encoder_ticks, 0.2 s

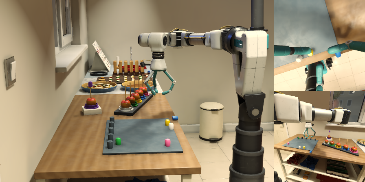R joints 87 59 -83 120 -92 94 21, 408 -194 937, 1 0 -100, -77 -64 0, 40, tips 0 -26 168, 23 13 168, -23 13 168. Torso joints 338. Base. Camera 571 1597 1379, -3 -98 -22, -100 3 -1
3041,2716,1105,3410,1003,3116,2284,40,0,-26,168,23,13,168,-23,13,168,338,0,0,2048

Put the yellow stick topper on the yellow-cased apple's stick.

2989,2659,1076,3459,943,3078,2389,40,0,-26,168,23,13,168,-22,13,168,338,0,0,2048
